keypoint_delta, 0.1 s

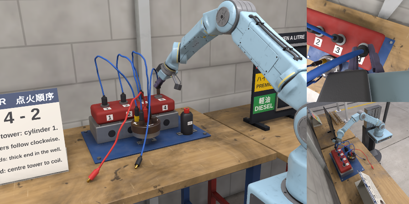R 4 282 1186, -52 76 38, 58 0 81, 22. Base. Camera 489, -1 29 96, 100 4 0

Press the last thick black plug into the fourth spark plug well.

R499501500512500518486500481 B500500500
